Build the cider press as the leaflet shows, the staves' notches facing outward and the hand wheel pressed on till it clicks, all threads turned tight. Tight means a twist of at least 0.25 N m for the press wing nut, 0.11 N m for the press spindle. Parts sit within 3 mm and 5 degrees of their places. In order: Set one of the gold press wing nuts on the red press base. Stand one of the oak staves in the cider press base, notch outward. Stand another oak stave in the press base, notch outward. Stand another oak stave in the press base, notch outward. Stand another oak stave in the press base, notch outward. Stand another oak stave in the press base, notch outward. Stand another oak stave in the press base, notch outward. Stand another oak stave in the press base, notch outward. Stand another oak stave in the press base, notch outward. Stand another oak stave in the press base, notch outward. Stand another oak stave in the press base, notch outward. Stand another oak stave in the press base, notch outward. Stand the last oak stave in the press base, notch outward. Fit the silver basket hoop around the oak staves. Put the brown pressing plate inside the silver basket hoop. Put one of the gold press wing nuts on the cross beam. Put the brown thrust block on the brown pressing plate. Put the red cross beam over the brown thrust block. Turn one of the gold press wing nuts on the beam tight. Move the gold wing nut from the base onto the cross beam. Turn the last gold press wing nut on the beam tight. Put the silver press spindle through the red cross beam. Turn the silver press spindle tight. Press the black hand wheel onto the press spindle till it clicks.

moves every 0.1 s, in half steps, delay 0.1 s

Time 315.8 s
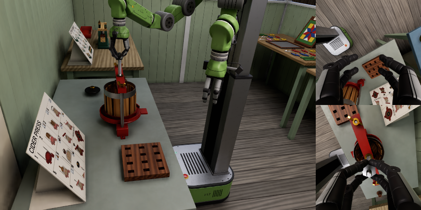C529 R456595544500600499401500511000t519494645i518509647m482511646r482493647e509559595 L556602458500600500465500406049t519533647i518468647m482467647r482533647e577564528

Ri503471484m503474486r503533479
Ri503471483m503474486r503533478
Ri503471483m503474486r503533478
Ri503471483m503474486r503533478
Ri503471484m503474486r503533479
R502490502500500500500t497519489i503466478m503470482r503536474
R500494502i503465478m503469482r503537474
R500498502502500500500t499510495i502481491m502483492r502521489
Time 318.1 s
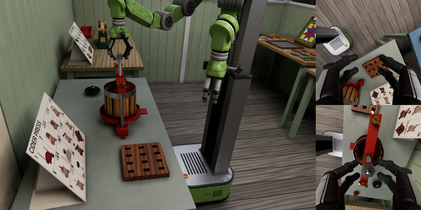C529 R456595544500600499413500450044t518470646i518530647m482530647r482470647e508558595 L556602458500600500465500406049t519533647i518468647m482467647r482533647e577564529

R504498504500376502500
R504498504500376500500
R504496504500376500500
R502496504500376500500
R502498504500376500500
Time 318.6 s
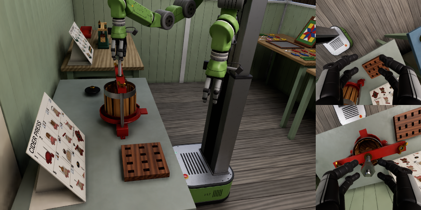C529 R456595544500600500504500400044t518470646i518530647m482530646r482470647e509557595 L556602458500600500465500406049t519533647i518468647m482467647r482533647e577564529

R502498502500374500500
R502498502500374500500
R502498498498376500500
R502496496498376500500
R504498496500376502500
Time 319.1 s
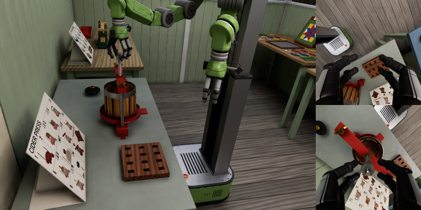C529 R456595543501600500591499459044t518470646i518530647m482530646r482470647e509554595 L556602458500600500465500406049t519533647i518468647m482467647r482533647e577564529

R508498496500376502500
R512498498500376500500
R514496502498376500500
R516498504498374500500
R514498508498376502500
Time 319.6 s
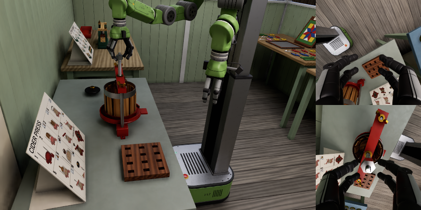C529 R457595542501600500578500563044t518470646i518530647m482530646r482470647e511550595 L556602458500600500465500406049t519533647i518468647m482467647r482533647e577564529

R514498512500376502500
R513498518500376500500
R509498520500376500500
R503498520500384500500t500505500i500495500m500495500r500505500
R499498518500398500500t500510500m500490500
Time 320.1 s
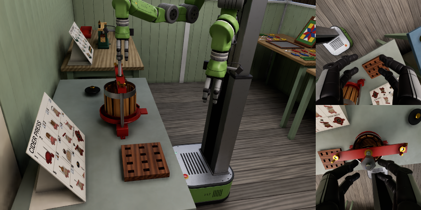C529 R460595545500600500480500598044t518470646i518530647m482530646r482470647e514548598 L556602458500600500465500406049t519533647i518468647m482467647r482533647e577564529

R498498514500428500500i500495500m500494500r500505500
R500498508500464500500t500504500i500495500m500496500r500505500
Rt500499500i500495500m500497500r500505500
Rt500502499i500497499m500497499r500503499
Rt500510497i500486495m500486495r500513495
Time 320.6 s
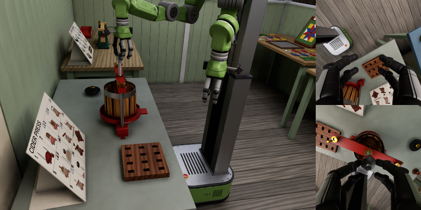C529 R459595547500600500441500581030t518477646i518523647m482521646r482479646e514546599 L556602458500600500465500406049t519533647i518468647m482467647r482533647e577564529

Rt500518493i500475489m500476490r500523490
Rt500521491i500471486m500474488r500525488
R504498500500518500500t500520492i500472488m500484493r500516493
R506496496500550500500i500473489m500490496r500510496
R506496490500584500500t500517494i500476491m500493498r500507498
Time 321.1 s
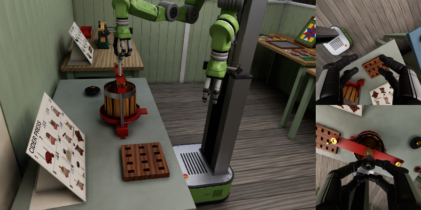C529 R460595546501600500448500586025t518480645i518521645m482505640r482494640e514546599 L556602458500600500465500406049t519533647i518468647m482467647r482533647e577564529

R506498486500608500500t500516495i500478492m500495498r500506498
R504498486500620502500t500513496i500481493m500498499r500503499
R500498486500624502500t501510497i500485496m500502501r500499501
R496498486500624500500t501507498i500489497m500505502r500495502
R492498488500624500500t500505499i500492498m500507503r500493503
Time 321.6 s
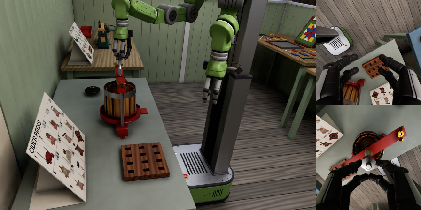C529 R460595542500600500542500591026t518480646i518522646m482507642r482492642e513550596 L556602458500600500465500406049t519533647i518468647m482467647r482533647e577564529

R490500492500624500500t500504499i500494499m500507503r500492503
R488500494500624500500t500503499i500495499m500507502r500493502
R486500498500624500500i500496499r500495501
R484500502500624500500t500503499i500497499m500504501r500496501
R484500506500624500500t500505498i500495498m500501500r500499500
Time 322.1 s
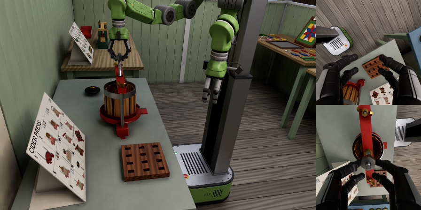C529 R456595539500600500600500504027t518479647i518522647m482516645r482483645e509550593 L556602458500600500465500406049t519533647i518468647m482467647r482533647e577564529

R486498510500624500500t500508497i500490497m500495498r500506498
R488498512500624500500t500511497i500486496m500490497r500510497
R490498516500624500500t500514495i500483494m500488495r500513495
R493498518500624500500m500492497r500508497
R497498520500624502500t500511496i500488496m500499500r500501500
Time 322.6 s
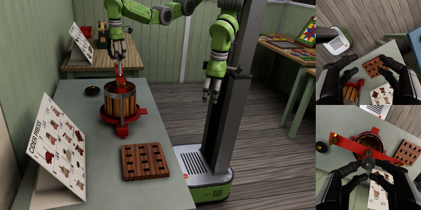C529 R452596542501600500550500413025t518480646i518521646m482507642r482492642e507551593 L556602458500600500465500406049t519533647i518468647m482467647r482533647e577564529

R501498522500624502500t500508498i500492498m500505503r500495503
R505498522500624500500t500506498i500494499m500507503r500493503
R509500520500624500500t501505498i500496499m500508502r500492502
R513500518500624500500t501504499i500497500m500506502r500493502
R516500516500624500500i500498499m500505501r500495501
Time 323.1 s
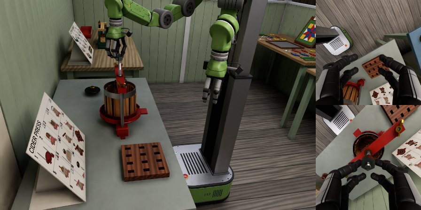C529 R452596546500600500445500416027t518479647i518521646m482514644r482485645e507555596 L556602458500600500465500406049t519533647i518468647m482467647r482533647e577564529

R518500513500624500500t500507498i500495499m500499500r500500499
R518498509500616500500t500509497i500491497m500495498r500505498
R518498505500602500500t500510497i500490497m500493498r500506498
R514498504500572500500t500505499i500495499m500498500r500502500
R508498502500536500500t500499500i500501500m500504501r500496501
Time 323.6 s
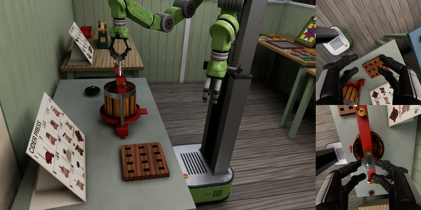C529 R456596548500600500400500500026t518479646i518521646m482511644r482487644e509561597 L556602458500600500465500406049t519533647i518468647m482467647r482533647e577564528

R500498502500492500500t500498500i500501500m500506501r500494501
R494498502500452500500t500498500i500502500m500506501r500494501
R490498502500422500500t500498500i500502500m500505501r500496501
R488496498500400500500t500497500i500503500m500504501r500496501
R488496496500388500500t500492500i500508500m500510501r500491501
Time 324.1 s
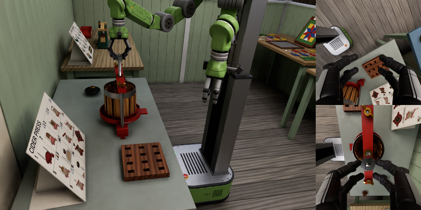C529 R454596548500600500404500470033t518476647i518525647m482518645r482481645e509560597 L556602458500600500465500406049t519533647i518468647m482467647r482533647e577564529

R488498494498382500500t500492500i500506500m500510501r500491501
R492498490498384500500t500496500i500503500m500509501
R494496488498384500500r500496501
R498498486500384502500t500502500
R502498486500384502500
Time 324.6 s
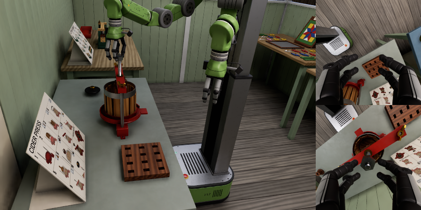C529 R451596545501600500476500403045t518469647i518530647m482529647r482471647e506554595 L556602458500600500465500406049t519533647i518468647m482467647r482533647e577564529

R506498486498384502500r500499500
R510498488498384500500
R512498490500382500500
R514496492500384500500
R516498494500386500500
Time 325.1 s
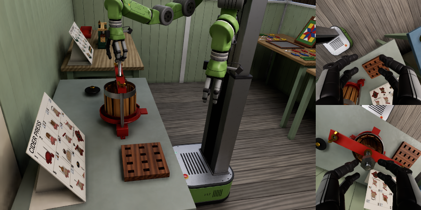C529 R452596541500600500571500430044t518470647i518530647m482530647r482470647e507551593 L556602458500600500465500406049t519533647i518468647m482467647r482533647e577564529

R520498495498384500500
R520498499498384502500
R520498503500384502500
R520498507500384500500
R518498511500384500500
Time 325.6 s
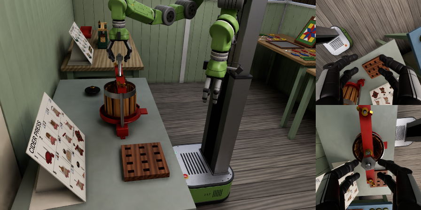C529 R457596539500600500597500525044t518470647i518530647m482530647r482470647e510551593 L556602458500600500465500406049t519533647i518468647m482467647r482533647e577564529

R516498514500384500500
R514498516500384500500
R513498518500382500500
R509498520500384500500
R505498522500384500500
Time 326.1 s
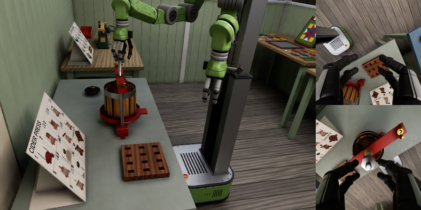C529 R460596543500600500528500596044t518470647i518530647m482530647r482470647e513550596 L556602458500600500465500406049t519533647i518468647m482467647r482533647e577564529

R501498522500384500500
R499500520500390500500t500506500i500495500m500495500r500505500
R494498516500402500500
R496498512500432500500t500506500i500495500m500495500r500505500
R498498506500466500500t500505500i500495500m500495500r500505500
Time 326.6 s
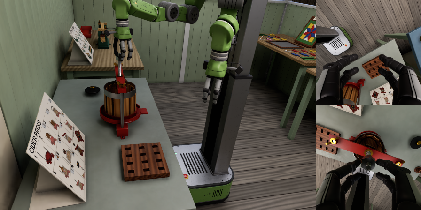C529 R459596547500600500440500580035t518475647i518526647m482526647r482474647e514547599 L556602458500600500465500406049t519533647i518468647m482467647r482533647e577564529

R502498504i500495500m500495500r500505500
Rt500506498i500492498m500493498r500507498
Rt500515494i500479492m500481493r500519493
Rt500522490i500469486m500473487r500528487
Rt500519492i500473488m500481491r500519491
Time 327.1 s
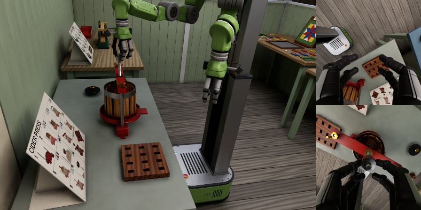C529 R459596547500600500433500575027t518479646i518523646m482511643r482489643e514546600 L556602458500600500465500406049t519533647i518468647m482467647r482533647e577564529

R504496500498518500500t500517494i500476491m500493498r500506498
R506496496498552500500t500514495i500480493m500498500r500502500
R508496492500586500500t500512496i500483494m500500501r500499501
R508496488500610500500t500510497i500486496m500503502r500497502
R504498484500620500500t500508498i500490497m500506502r500494502
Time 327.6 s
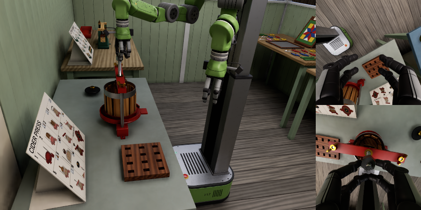C529 R460596545501600500470500595027t518479646i518522646m482507642r482493642e514548599 L556602458500600500465500406049t519533647i518468647m482467647r482533647e577564529

R502498484500624500500t500506499i500492499m500507503r500493503
R498498486500626500500t501505499i500493499m500507503r500493503
R494498486500626500500t501504499i500494499m500506502r500494502
R488500490500628500500i500495499m500505501r500495501
R486500492500626500500t500503499i500496499
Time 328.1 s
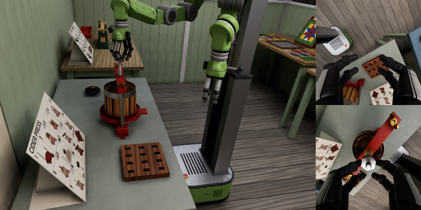C529 R459596541501600500571500570028t519479647i518523647m482516645r482484645e512551595 L556602458500600500465500406049t519533647i518468647m482467647r482533647e577564529

R484498496500626500500m500503501
R484498500500626500500i500497499r500498500
R484498506500626500500t500504499i500495499m500500499r500501500
R486498510500626500500i500494498m500498499
R486500512500626500500t500506498i500493498m500497499r500504499
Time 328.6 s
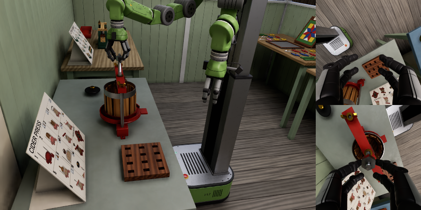C529 R454596540501600500594499467027t518479647i518522647m482518646r482481646e508550593 L556602458500600500465500406049t519533647i518468647m482467647r482533647e577564529

R490498516500626500500
R493498518500626500500r500502499
R497498520500626500500t500505498i500494498
R501498522500624500500i500495498m500501500r500499500
R505498522500626500500t500505499i500496499r500498501
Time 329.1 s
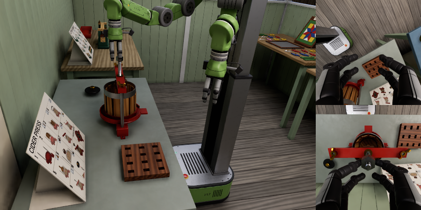C529 R451597544500600500512500401027t518479647i518522647m482516645r482485645e506552594 L556602458500600500465500406049t519533647i518468647m482467647r482533647e577564529

R509498520500626500500t500506498i500493498m500499499r500501500
R513498518500626500500t500509498i500490497m500495499r500505499
R516498516500626498500
R518498513500626498500t501508497i500492497m500497499r500502499
R518498509500618500500t501506498i500494498m500501500r500498500
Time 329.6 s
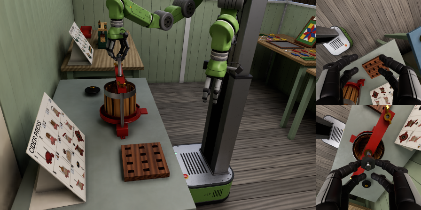C529 R453597548500600500416500445026t518479647i518521646m482513644r482488644e508558597 L556602458500600500465500406049t519533647i518468647m482467647r482533647e577564529

R518498505500604500500t501505498i500495499m500504501r500496501
R514498504500574500500t500503500i500498500m500502501r500499501
R508498502500538500500t499500500i500499500m500499500r500502500
R502498502500494500500t500499500i500501500m500499499r500502499
R494498502500452500500t500498500i500501500r500500499
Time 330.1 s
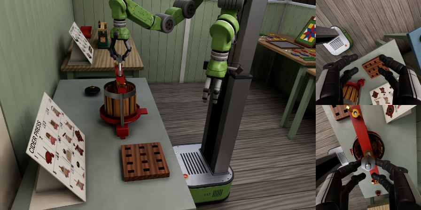C529 R456597548500600500400500507028t518478647i518522647m482514645r482486645e509562597 L556602458500600500465500406049t519533647i518468647m482467647r482533647e577564528

R490498500500420500500t500498500i500502500m500502500r500498500
R488496498500398500500t500497499i500503499m500503500r500496500
R488496496500386500500t500492499i500508499m500512501r500488501
R488496494498384500500t500492499i500508500m500513502r500487502
R492498490498384500500t500495500i500504500m500511502r500489502
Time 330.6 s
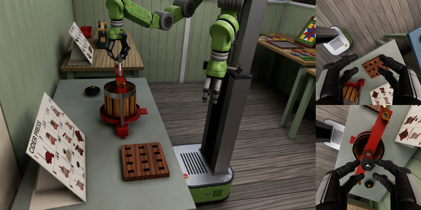C529 R453597547501600500425501433041t518471647i518528646m482520644r482480645e508558597 L556602458500600500465500406049t519533647i518468647m482467647r482533647e577564529

R494498488498384502500t501500500m500507501r500493501
R498498486500384502500t500502500i500499500m500504501
R502498486500384502500
R506496486498382500500
R510496488498384500500
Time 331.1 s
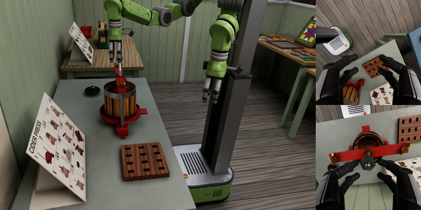C529 R451597543500600500519500402044t518470646i518530646m482530647r482470646e507553594 L556602458500600500465500406049t519533647i518468647m482467647r482533647e577564529

R512498490500384500500
R514498492500384502500
R516498494498384502500
R520498495498384500500
R522498499500384500500
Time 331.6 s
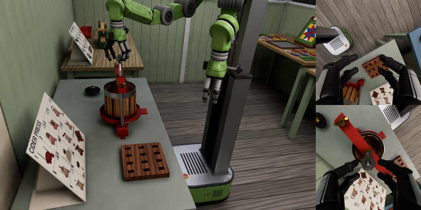C529 R454597540500600500594500465044t518470646i518530646m482530647r482470646e508551593 L556602458500600500465500406049t519533647i518468647m482467647r482533647e577564529

R522498503500382500500
R520498507500382500500
R518498511500382500500
R516498514500384502500
R513498518500384500500
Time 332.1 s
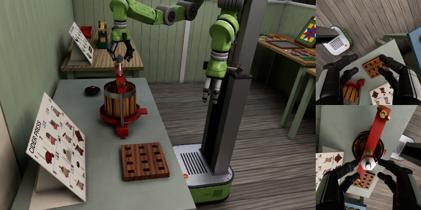C529 R459597540500600500577500563044t518470646i518530646m482530647r482470646e511551594 L556602458500600500465500406049t519533647i518468647m482467647r482533647e577564529

R511498520500384500500
R507498520500384500500
R505498520500384500500
R501498520500384500500
R497498520500390500500t500505500i500495500m500495500r500505500
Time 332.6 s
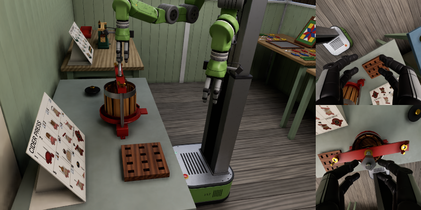C529 R460597544500600500486500599044t518470646i518530646m482530647r482470646e514549598 L556602458500600500465500406049t519533647i518468647m482467647r482533647e577564529

R497498518500404500500t500510500i500490500r500510500
R496498512500432500500t500505500i500495500m500495500r500506500
R500498506500466500500t500505500i500495500m500495500r500504500
Rt500499500i500500501m500495500r500503500
Rt500504499i500494499m500495499r500505499
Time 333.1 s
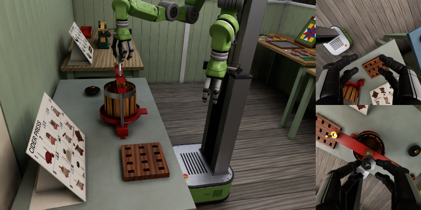C529 R459597547500600500432500573031t518477647i518524647m482524647r482478646e514546600 L556602458500600500465500406049t519533647i518468647m482467647r482533647e577564529

Rt500513496i500480493m500483494r500518494
Rt500522491i500468485m500472487r500528487
Rt500523489i500466483m500473486r500527486
R504498500498518500500t500521492i500470488m500487495r500512495
R506498496498552500500t500516495i500476491m500494499r500505499
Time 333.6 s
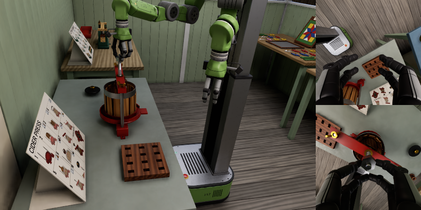C529 R459597547500600500435500576025t518480646i518522646m482506640r482495640e514546600 L556602458500600500465500406049t519533647i518468647m482467647r482533647e577564529

R508498492500586500500t501513496i500480493m500498500r500502500
R508498488500608500500t501510497i500484495m500501501r500499501
R506500484500622500500t500508498i500488497m500505502r500496502
R502500484500626500500t500506499i500490498m500506503r500493503
R496500486500626500500t500505499i500492498m500507502r500493503
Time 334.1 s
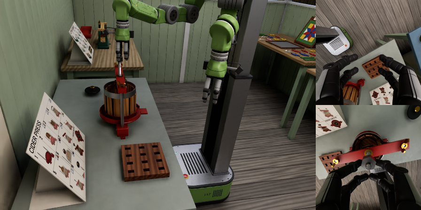C529 R460597543500600500511500599027t518479647i518522647m482509643r482492643e514550598 L556602458500600500465500406049t519533647i518468647m482467647r482533647e577564529

R494500486500626500500t500504499i500493498m500506502r500493502
R490500488500626500500t500504499i500494499m500505501r500495501
R488500492500626500500t500503499i500495499m500504501r500496501
R484500496500626500500i500496499m500503501r500497501
R484500500498626500500m500503501
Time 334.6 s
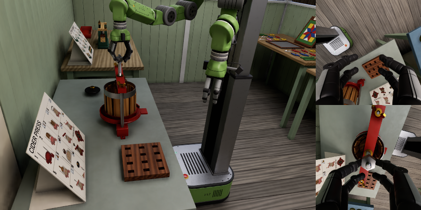C529 R457597540500600500594500534027t518479647i518522647m482517646r482484645e511551594 L556602458500600500465500406049t519533647i518468647m482467647r482533647e577564529

R484498504498626500500i500497499
R484498508500626500500
R486498512500626500500i500496499m500500499
R488498516500628500500t500505499i500495499m500498499r500502500
R493500518500626500500i500494498m500497499r500502499
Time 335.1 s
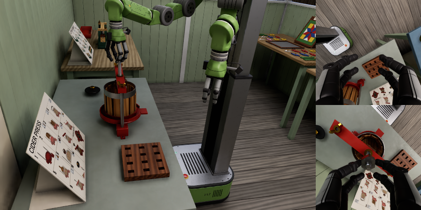C529 R452598541500600500572500431027t518479647i518522647m482519646r482482646e507551593 L556602458500600500465500406049t519533647i518468647m482467647r482533647e577564529

R497498520500626500500t501506498i500493498m500497499r500503499
R501498522500626500500i500495499m500498500
R505498522500626500500t500505498i500496499m500501500r500499500
R509498520500626500500t500504499i500497500m500502501
R513500520500626500500t500503499r500498501
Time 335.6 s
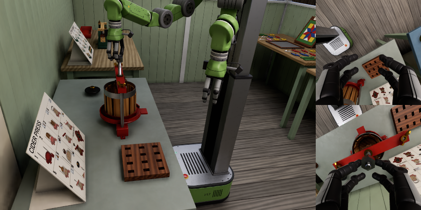C529 R451598545500600500470500405027t518479647i518522647m482517645r482484645e507555595 L556602458500600500465500406049t519533647i518468647m482467647r482533647e577564529

R517498518500626500500t500505499i500496499m500501500r500500501
R518498513500626500500i500495499m500499500r500501500
R518500509500618500500i500496499m500500499r500500499
R518500505500604498500t501504499m500501500r500499500
R514498504500574498500t500502499i500498499m500501500r500499500
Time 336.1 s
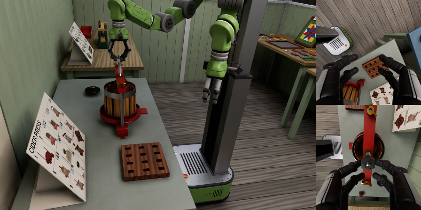C529 R455598548500600500402500481027t518479647i518522647m482518645r482484645e509561597 L556602458500600500465500406049t519533647i518468647m482467647r482533647e577564529

R508498504500536500500t500500499i500501500r500500501
R500498502500492500500t500499500r500499500
R494498502500452500500t500498500i500502500m500502500r500498500
R490498500500420500500t500498500i500502500m500503500r500497500
R488498500500400500500t500497500i500503500m500504500r500497500
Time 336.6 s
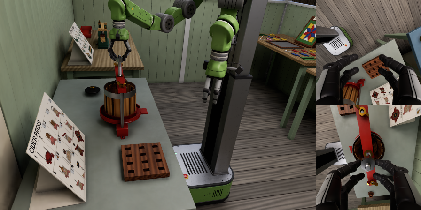C529 R455598548501600500403500476031t518477647i518524647m482520645r482481646e509560597 L556602458500600500465500406049t519533647i518468647m482467647r482533647e577564529

R488498496500388500500t500493500i500507500m500509501r500490501
R488496492498384502500t500493500r500490501
R492496490498382502500i500504500m500507501
R496498488498382500500t500499500r500496500
R498498486500384500500i500500499
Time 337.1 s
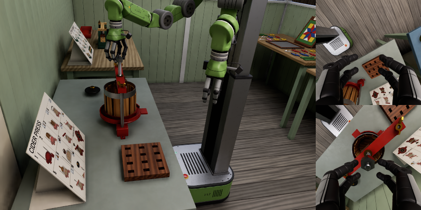C529 R452598546500600500460500408045t518469647i518530647m482529646r482471647e507556596 L556602458500600500465500406049t519533647i518468647m482467647r482533647e577564529

R502496484500384502500
R506498486498384502500
R510498488498384500500
R512498490500384500500
R514496492500382502500
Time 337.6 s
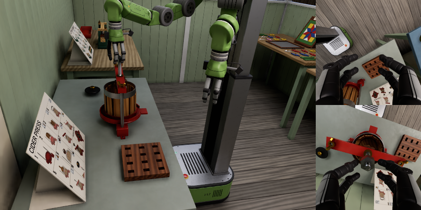C529 R452598541501600500558499418044t518470647i518530646m482530647r482470647e507552594 L556602458500600500465500406049t519533647i518468647m482467647r482533647e577564529

R518498493500382502500
R520498497500384500500
R520496501500384500500
R520498505498384500500
R520500507498384500500
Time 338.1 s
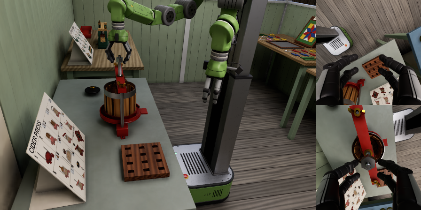C529 R456598539500600500600500509045t518470647i518530646m482530647r482470647e509551593 L556602458500600500465500406049t519533647i518468647m482467647r482533647e577564529

R518498511500384500500
R516498514500382500500
R514498516500384500500
R511500520500384500500
R507498522500382500500
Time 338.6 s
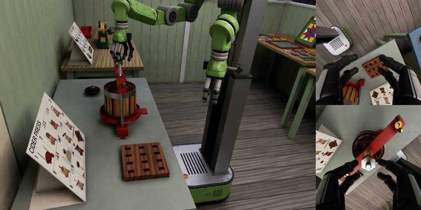C529 R460598542500600500535500594045t518470647i518530646m482530647r482470647e513551596 L556602458500600500465500406049t519533647i518468647m482467647r482533647e577564529

R503498522500382500500
R501498520500384500500
R497498518500390500500t500506500i500495500m500495500r500505500
R494498516500404500500i500490500
R496498512498432500500t500506500i500494501m500495500r500505500
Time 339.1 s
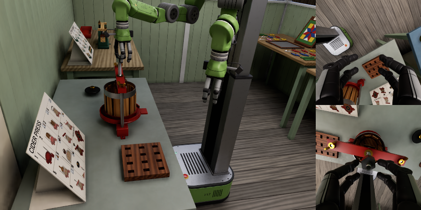C529 R459598546501600500448500585039t518473647i518528646m482528647r482472647e514548599 L556602458500600500465500406049t519533647i518468647m482467647r482533647e577564529

R500498508498466500500t500506500i500496500m500495500r500505500
R502498504i500499500m500495500r500505500
Rt500505498i500491498m500493498r500507498
Rt500514494i500478492m500481493r500519493
Rt500520491i500469486m500474488r500526488
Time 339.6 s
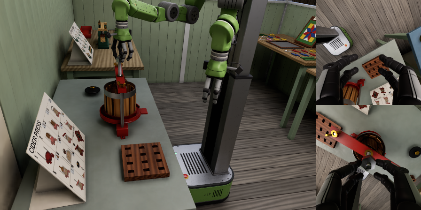C529 R459598547501600499430501572028t518479647i518523647m482519646r482481646e514547600 L556602458500600500465500406049t519533647i518468647m482467647r482533647e577564529

Rt500517493i500473488m500482492r500518492
R504498500500518500500t500516494i500476491m500494498r500506498
R506496496500548500500t500513496i500480494m500499501r500501501
R508498492500578500500t501510497i500483495m500502502r500498502
R508498488500602500500t501508498i500486496m500504502r500496502
